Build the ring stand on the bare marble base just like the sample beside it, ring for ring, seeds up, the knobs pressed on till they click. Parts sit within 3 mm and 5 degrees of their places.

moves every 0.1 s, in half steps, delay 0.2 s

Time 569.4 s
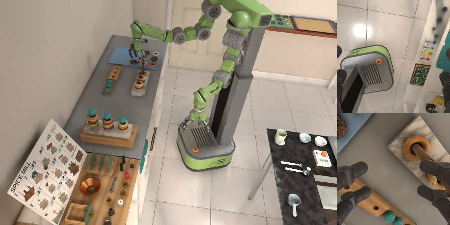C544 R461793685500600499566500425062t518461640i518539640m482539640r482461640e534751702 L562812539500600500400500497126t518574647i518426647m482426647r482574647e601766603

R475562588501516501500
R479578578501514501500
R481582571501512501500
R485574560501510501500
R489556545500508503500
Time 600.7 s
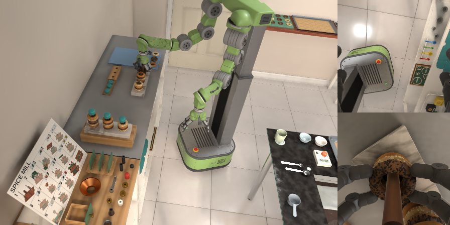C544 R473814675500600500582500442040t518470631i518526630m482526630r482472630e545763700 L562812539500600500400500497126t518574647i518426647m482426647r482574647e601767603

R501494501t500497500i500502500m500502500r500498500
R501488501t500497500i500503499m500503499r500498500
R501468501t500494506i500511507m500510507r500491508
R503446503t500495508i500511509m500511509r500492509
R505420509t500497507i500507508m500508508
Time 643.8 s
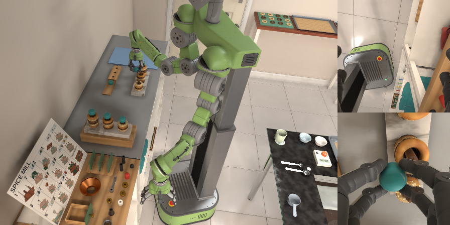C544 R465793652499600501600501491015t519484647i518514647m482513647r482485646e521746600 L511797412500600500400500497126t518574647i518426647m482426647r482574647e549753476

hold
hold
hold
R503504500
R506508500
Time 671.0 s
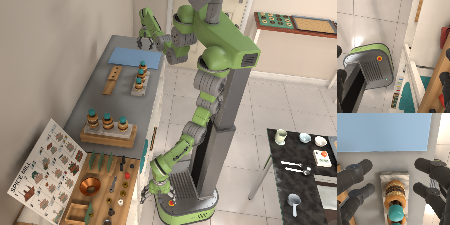C544 R475781708500600500600500491053t518466647i518534646m482534646r482466647e509731639 L510797412500600500400500497126t518574647i518426647m482426647r482574647e549754475

hold
hold
hold
hold
hold
hold
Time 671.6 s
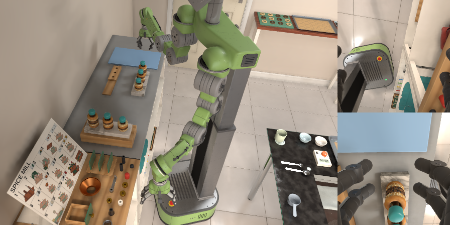C544 R475781707500600500600500491053t518466647i518534646m482534646r482466647e509731639 L510798412500600500400500497126t518574647i518426647m482426647r482574647e549754475

hold
hold
hold
hold
hold
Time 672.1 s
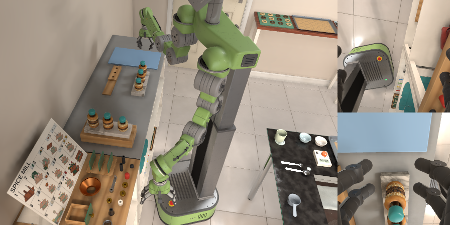C544 R475781707500600500600500491053t518466647i518534646m482534646r482466647e509731639 L510798412500600500400500497126t518574647i518426647m482426647r482574647e549754475

hold
hold
hold
hold
hold
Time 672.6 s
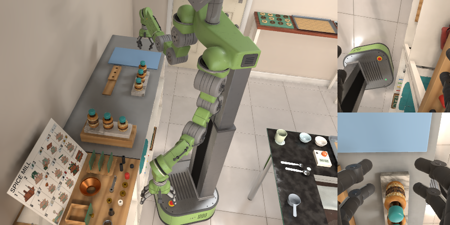C544 R475781707500600500600500491053t518466647i518534646m482534646r482466647e509731639 L510798412500600500400500497126t518574647i518426647m482426647r482574647e549754475

done
